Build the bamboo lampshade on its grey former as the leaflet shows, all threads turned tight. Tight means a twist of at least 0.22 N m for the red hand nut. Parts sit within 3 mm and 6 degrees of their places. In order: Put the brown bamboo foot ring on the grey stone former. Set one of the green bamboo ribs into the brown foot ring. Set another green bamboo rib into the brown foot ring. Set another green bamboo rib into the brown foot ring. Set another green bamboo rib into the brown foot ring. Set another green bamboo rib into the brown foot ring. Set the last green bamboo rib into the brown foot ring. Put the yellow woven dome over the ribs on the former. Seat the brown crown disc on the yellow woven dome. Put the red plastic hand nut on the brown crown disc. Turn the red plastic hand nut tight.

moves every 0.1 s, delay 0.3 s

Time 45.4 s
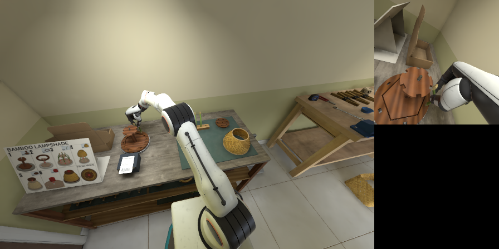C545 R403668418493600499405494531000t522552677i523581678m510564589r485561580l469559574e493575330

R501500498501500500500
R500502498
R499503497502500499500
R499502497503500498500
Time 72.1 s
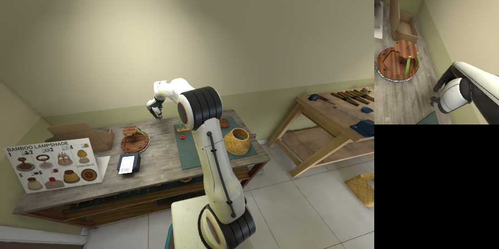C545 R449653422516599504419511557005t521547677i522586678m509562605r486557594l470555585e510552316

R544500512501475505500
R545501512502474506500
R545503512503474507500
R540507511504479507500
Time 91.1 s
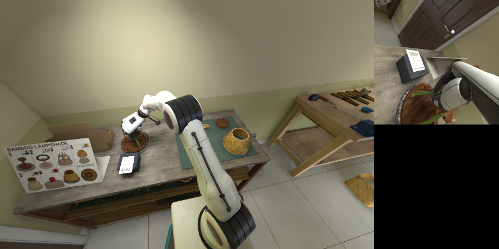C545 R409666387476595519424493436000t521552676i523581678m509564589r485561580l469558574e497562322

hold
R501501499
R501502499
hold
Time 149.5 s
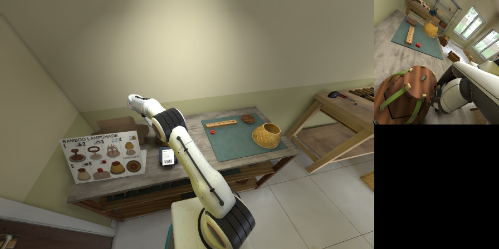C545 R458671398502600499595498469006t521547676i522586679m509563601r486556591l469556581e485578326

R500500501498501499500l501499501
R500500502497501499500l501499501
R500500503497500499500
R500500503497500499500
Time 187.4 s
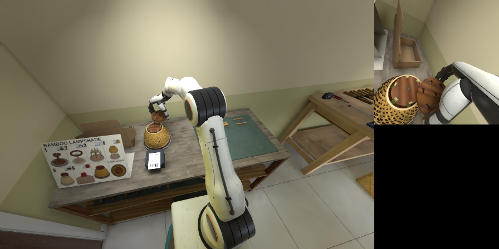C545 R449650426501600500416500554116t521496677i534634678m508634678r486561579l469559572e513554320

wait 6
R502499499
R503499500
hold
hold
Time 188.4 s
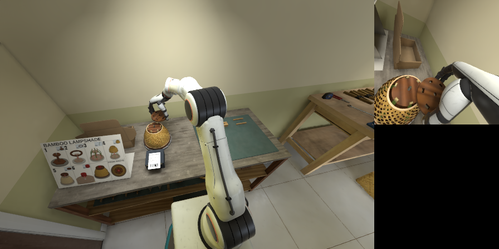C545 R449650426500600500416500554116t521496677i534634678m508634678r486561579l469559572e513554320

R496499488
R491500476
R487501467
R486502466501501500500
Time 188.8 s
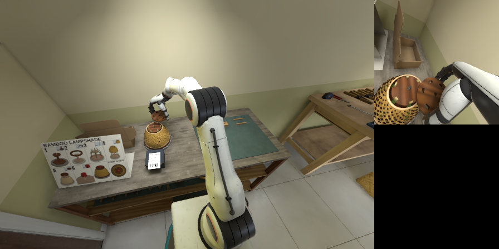C545 R449650426500600500416500554116t521496677i534634678m508634678r486561579l469559572e513554321

R487503469
R490503476
R495505486499500499500
R499506495
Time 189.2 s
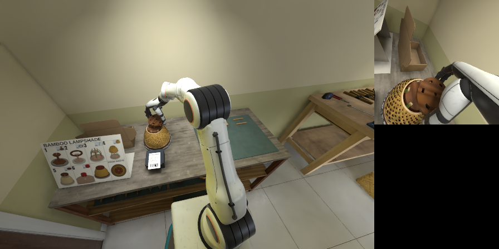C545 R443652412500600501416499555116t521496677i534634678m508634678r486561579l469559572e513547311

R501506499
R501503500
R500502500
R500503500
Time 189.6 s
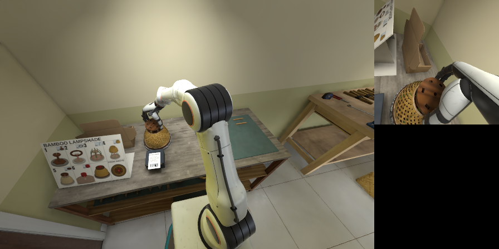C545 R441654407501600500416501555116t521496677i534634678m508634678r486561579l469559572e512546309

R501503499
R501504499
hold
hold
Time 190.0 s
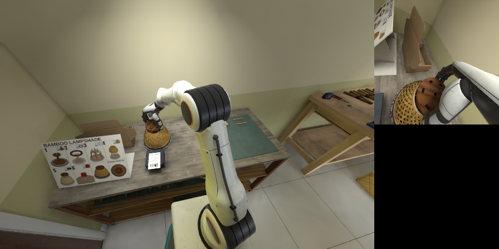C545 R441656408501600500416501555116t521496677i534634678m508634678r486561579l469559572e511547310

R501499499
R501495499500500500500
R501495499
hold
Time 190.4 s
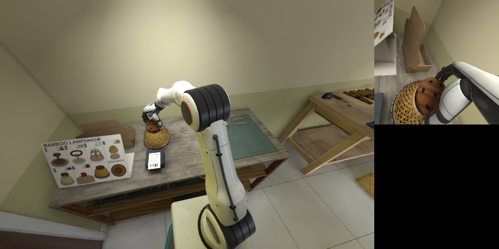C545 R440656408500600500416500555116t521496677i534633678m508634678r486561579l469559572e511547311

R501499499
R501501500
R501503500
R501503500
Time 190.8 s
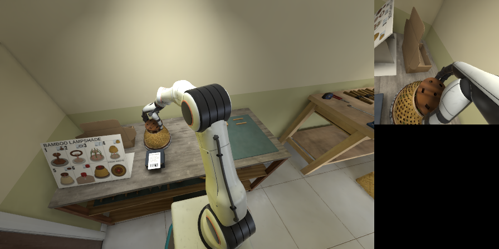C545 R441655408501600500416500555116t521496677i534634678m508634678r486561579l469559572e512547310

R501503499
R501504499
hold
hold
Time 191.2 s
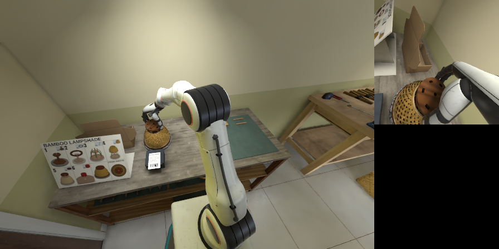C545 R440656408500600500416500555116t521496677i534633678m508634678r486561579l469559572e511547311

R502507498
R502509497
R502510497
R502510498
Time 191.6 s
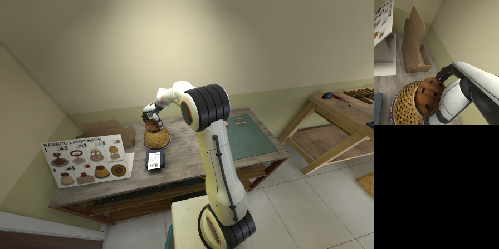C545 R440656408500600500416500555116t521496677i534633678m508634678r486561579l469559572e511547311

R502507498t500527502i498489502m502487500
R501504499t500526500i498486501
R501504499i498483501m501498500
R501505499
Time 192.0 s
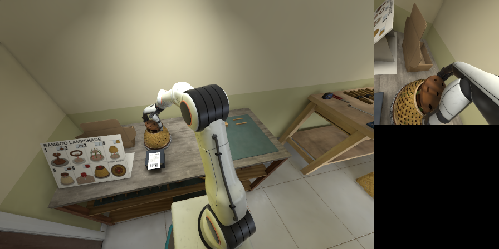C545 R441659408501600500416501555107t521501678i534633678m508626678r486561579l469559572e511548312

hold
hold
Rt502518501i499489501
Rt501506501i500496501m500499500
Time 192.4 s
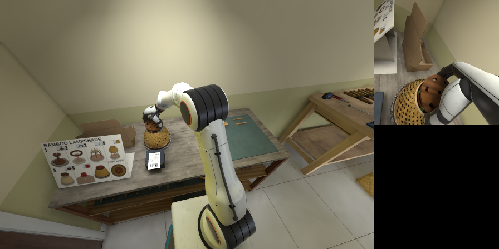C545 R440660408500600500416500555106t520501677i534632677m510624678r486561579l469559572e511548312

Rt500499500i500501500m500501500
Rt500499500m500502500
Rt500499500i500501500m500502500
Rt500499500i500501500m500503500
Rt500495500i499504500m500507500r500499502l500499502
Rt501489499i499507501m500518500r500500505
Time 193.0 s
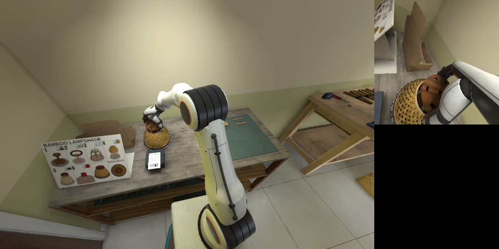C545 R441661408500600500416500555111t520498676i534635677m510626678r486561579l469559572e511548312

Rt501487498i499508501m499523499r500499506l501497507
Rt501492499i500503501m499513500r500495507l501499504
Rt500498500i500502500m500503500r500496506l501498507
Ri500501500r500498506l501499506
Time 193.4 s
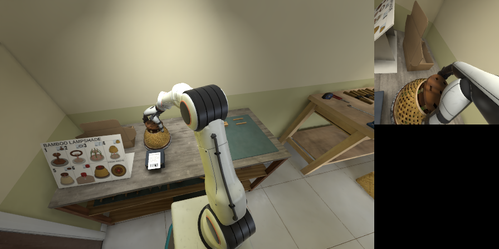C545 R441661407501600500416500555130t521490676i533642678m510640678r486561583l468558574e511548312

Rt500502501i500502500m500498500r500501505
Ri500502499r500500503
Rr500500502l500500501
R501496499l500500501
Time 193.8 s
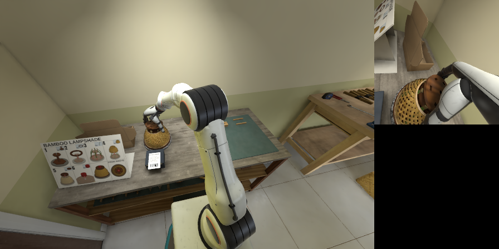C545 R441661407501600500416500555136t521485675i534646678m509648678r486557591l470556583e511548312

R501491499
R501486500
R501483500
R501481499i501505498
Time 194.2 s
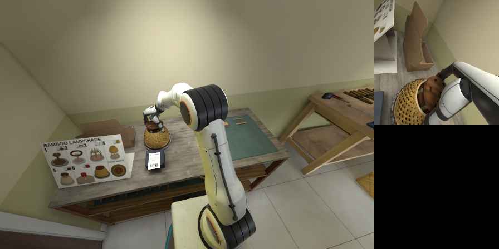C545 R441660407501600500416500555136t521485675i533644678m509647678r486557594l469556584e511548312

R502482499
R501488499
R501495499
Ri500506498
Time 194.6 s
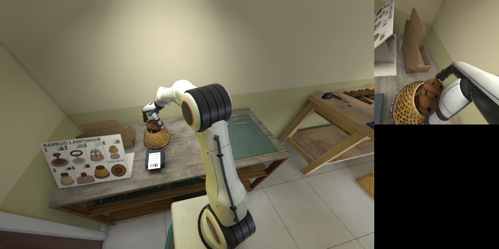C545 R441653407500600500416500555136t521486676i533641679m509647678r486557594l469556585e512546310

hold
Rt500498499i500507498m500501500
R502500501499500502500i500507498m500502500
R503500502496499504500
R505500503493499507500
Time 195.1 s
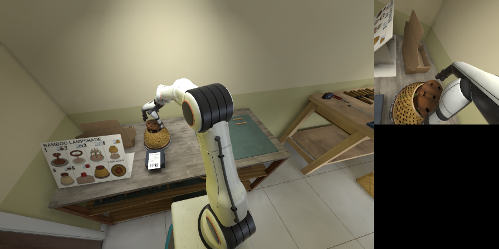C545 R441651407501600500416500555136t521486676i533642679m509647678r486557594l469556585e512546309

R506501504492499509500
R507502505491499509500
R507502505491499509500
R505502503492499508500
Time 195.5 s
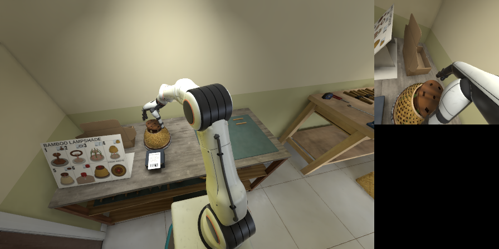C545 R441651408495600495416499554136t521485675i533648677m509649678r486557594l470556585e513547312

R503503501495499506500
R501505500
R500505498
R500503498
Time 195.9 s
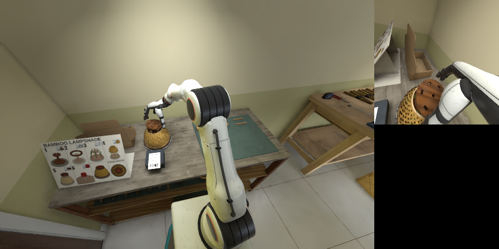C545 R442653409483597482415495552136t521485675i533649677m509649678r486557594l470556585e515552319

R500502498
hold
hold
hold
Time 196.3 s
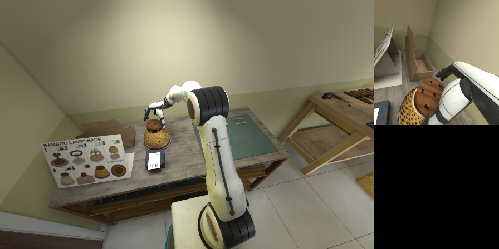C545 R442655409481596480415494552136t521485675i533649677m509649678r486557594l470556585e515553321

hold
hold
hold
R501499499499500500500
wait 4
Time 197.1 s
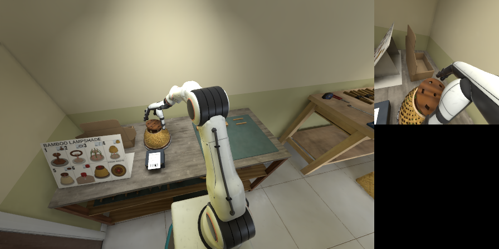C545 R442655409481596480415494552136t521485675i533649677m509649678r486557594l470556585e515553321

R501500499t500508502i500498501m500497501
R502501499500500499500t500511502i500495501m500494500
R502501499
Rt500506500i500495500m500496500
Rt500501500i500495500m500495500
Rt500498500m500495500
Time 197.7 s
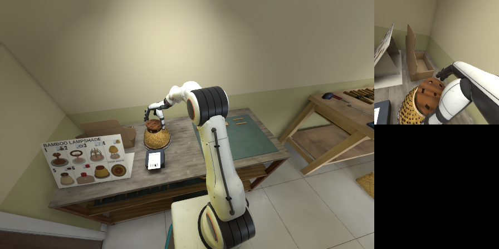C545 R442656409481596479415495552133t521491676i533646678m509646678r486557594l470556585e515554321

Ri501496500m500495500
Ri501496500m500495500
Ri500496500m500495500
Ri500496500m500495500
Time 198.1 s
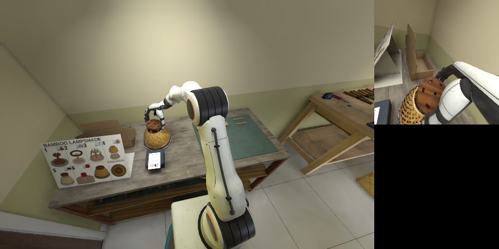C545 R442656409482596479415495552123t521495677i533639678m509639678r486557594l470556585e515554321

Ri500496500m500501500
Rt500505501i500499500m500498500
R501498499t500515502i500496501m500494500r500501497l501500497
R501496499t501525503i499490501m500488500r500500496l501501496
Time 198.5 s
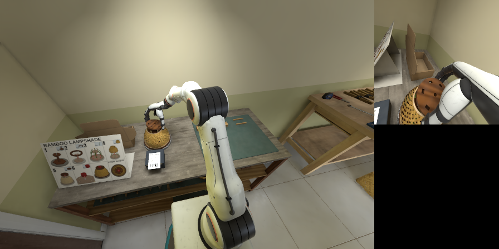C545 R442656409482596479415495552121t521492677i534634678m509634678r486557594l470556585e515554321

R501494499t501527502i499487501m500487499r500500496
R500494499501500499500i499486501m500486499r500500496l501501496
R499495497504501496500i499487501r500500496
R497496494507501494500m500486500r500500496l500501497
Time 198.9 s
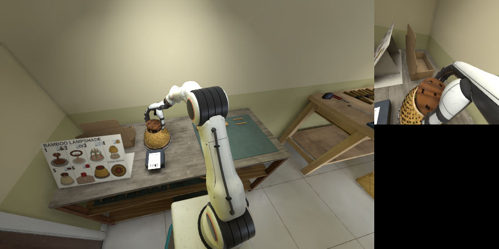C545 R442655409482596479415495552117t521495677i534634678m509634678r486558591l470556582e515554321

R497497493509501492500r500501496l500501497
R497498493510502491500
R497498494509502492500r499501496l500501497
R497497495507501494500
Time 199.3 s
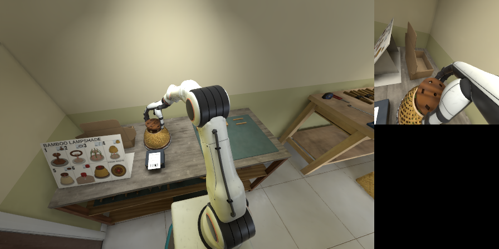C545 R442654408486598485415497553116t521496677i534633678m509634678r486557586l470557578e514551317

R499498496505500496500r499501497l500501497
R500498497503500498500
R500498498502500499500r500502498
R501498499
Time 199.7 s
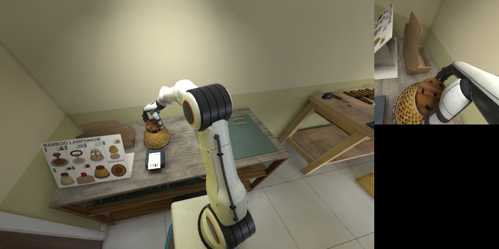C545 R441654407497600497416499555116t522496677i534633678m509634678r486558582l469559574e512547310

hold
hold
hold
hold
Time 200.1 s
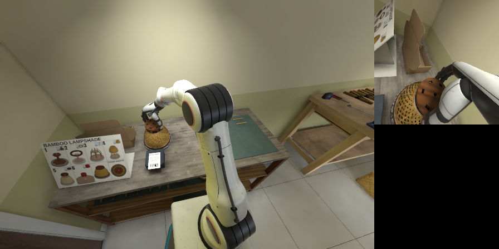C545 R440654406500600501416499555116t522496677i534633678m509634678r486560580l469559572e512546308

hold
R500500499500501499500
R499501500501502499500
R500501500
R501501500
R501501500500500500500
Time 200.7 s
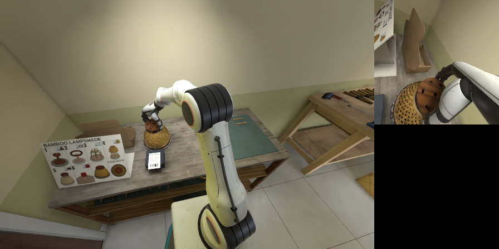C545 R440654406501600501417500556116t522496677i534633678m509634678r486560580l469559572e512546309

R501501500
R501501500
R501501500
R501501500
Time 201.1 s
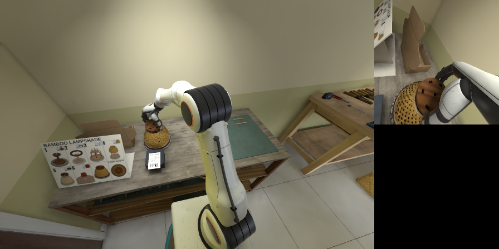C545 R440655407501600501418500557116t522496677i534633678m509634678r486560580l469559572e511546309

R501501499
hold
hold
hold
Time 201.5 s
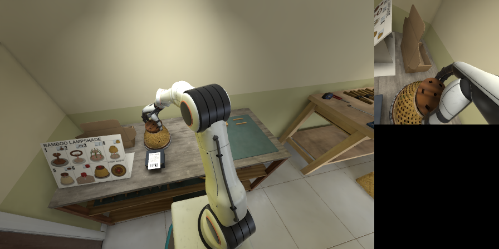C545 R440656407501600501417500556116t522496677i534633678m509634678r486560580l469559572e511546309

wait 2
R502501499
R502502499
R501503499
R501503499
R501504499
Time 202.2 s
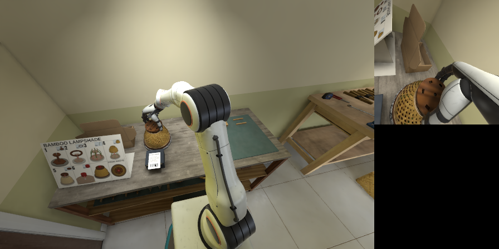C545 R440657407501600501417500556116t522496677i534633678m509634678r486560580l469559572e511546310

R501503500
R501503500
R501503499
R502503499
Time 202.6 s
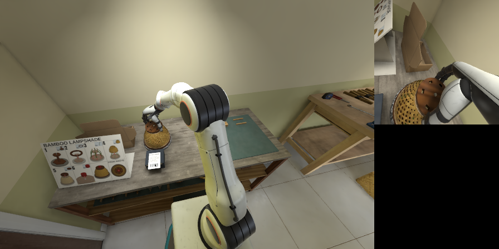C545 R440659407501600501418500557116t522496677i534633678m509634678r486560580l469559572e511547310

R502502499
hold
hold
hold
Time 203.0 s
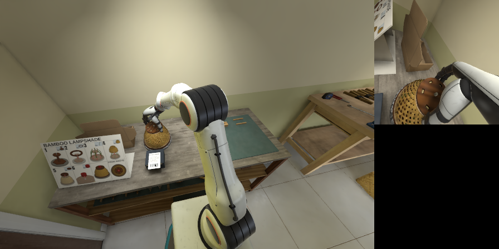C545 R440661407501600501418500557116t522496677i534633678m509634678r486560580l469559572e510548311

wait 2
Rt499513502i499493501m500493500
Rt499500500i500500501m500499500
Rt500499500i500501500m500501500
Rt500499500i500502500m500502500
Rt500499500m500502500
R501500499t500498500i500502500m500502500
Rt500492499i500510500m500511500r500500504l500498504
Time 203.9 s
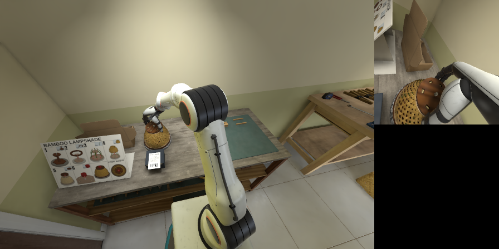C545 R440661407501600501418500557121t522493677i534635678m509636678r486560580l469559572e510548311

Ri500509500r500498505
Rt500496499i500506499r500496506l501498508
Rr500498508l501498506
R501496499l500500504
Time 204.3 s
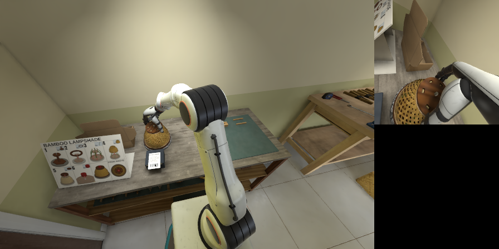C545 R440661407501600501417500557134t521488676i534644678m509643678r486560582l469558575e510548311

R501493499r500501505l500500502
R501488499r500500503l501500503
R501485499r500500503l501500502
R501482500l501500502
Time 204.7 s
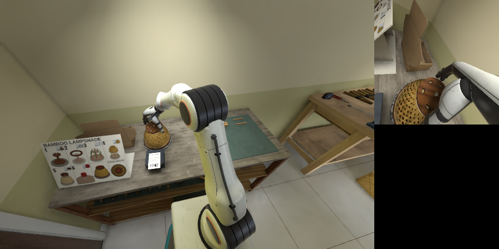C545 R440660407501600501418500557136t521486676i534646678m509647678r486557591l469556581e510548311

R501481500l500499501
R501483499
R502491499
hold
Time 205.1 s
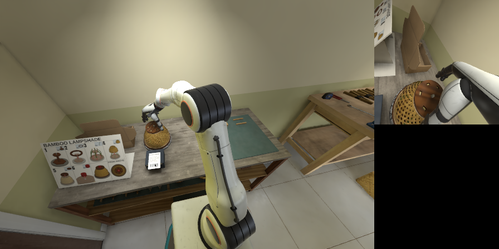C545 R440654407501600501418500557136t521486675i534646678m509647678r486557594l470556584e511546309

hold
hold
R512495507500498499500t500510501i499493500m500494500
R525492516500495498500t500515501i499488500m500489500
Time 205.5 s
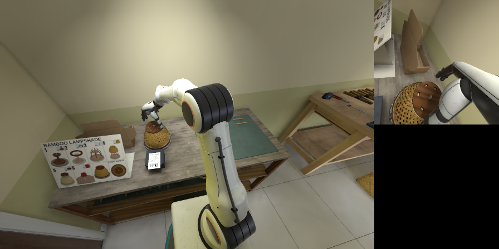C545 R440651407501600501418500557136t521486675i534646678m509647678r486557594l469555585e512545308

R539492521499492498500t500515501i500488500m500488500
R548495521498490498500t500512500i500488500m500488500
R552500517497489499500t500512500i500487500m500488500
R555505513497488499500t500513500i500488500m500488500
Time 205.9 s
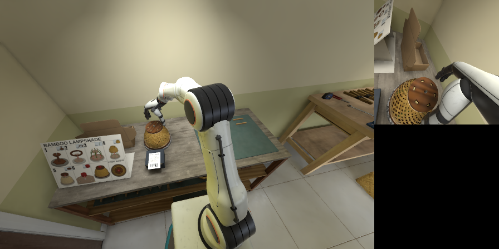C545 R447649412503600501415502552118t522498677i533636678m509639678r486557594l469555585e513546310

R555510508497488500500t500512500i500488500m500488500
R556514505497488500500t500510500i500488500m500488500
R555518502497489500500t500509500i500488500m500488500
R554520500498489501500t500509500i500489500m500488500
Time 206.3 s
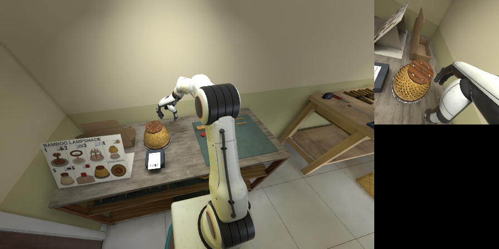C545 R470650419505600499407505536087t522513677i533621678m509624678r486557594l469555585e520549317

R553521499498489501500t500508500i500495500m500495500
R553521499499489501500t500502500i500496500m500495500
R553521499499489501500t500502500m500496500
R554521499500489502500i500498500m500498500r500500499
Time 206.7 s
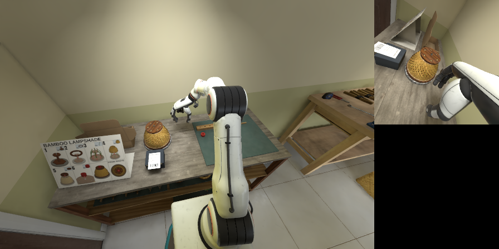C545 R494659420504600497402504519061t522525677i533606678m509608678r486557594l469555585e529554324

R554521499501490502500t500510498i500494499m500495499r500500496l501501497
R553522499501491501500t500502500i500499500m500499500r499500500l501500500
R544524500501493500500i500502500r500500501
R533527500501495500500
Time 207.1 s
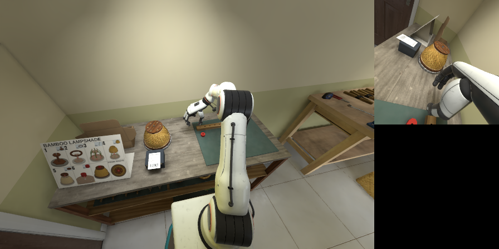C545 R519669420500600499400500500052t522530676i533602678m509604678r486557593l470555584e541563333

R518525499i500502500
R506521499500499499500t500499500
R500512499
hold
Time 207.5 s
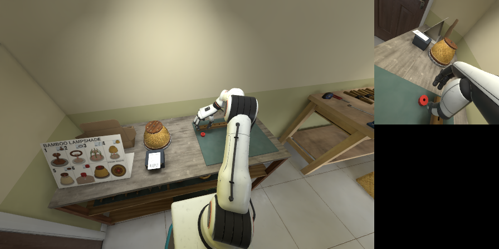C545 R534679420499600500400499492052t522530677i533604678m509603678r486557594l470555584e547570337

hold
hold
hold
hold
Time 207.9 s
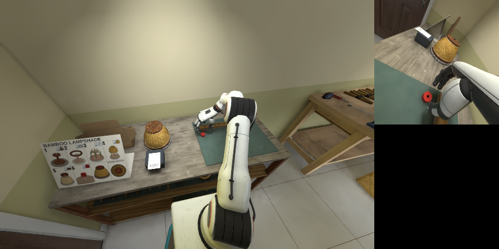C545 R534683420500600500400499492053t521529677i533604678m509603678r486557594l470555584e548573338

hold
hold
hold
R499499499
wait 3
R498514497
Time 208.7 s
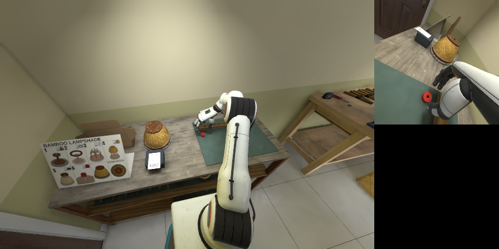C545 R534683420500600500400500492053t521529677i533604678m509603678r486557594l470555584e548573338

R496528495501500500500
R496531495
R499523497
R500513499
hold
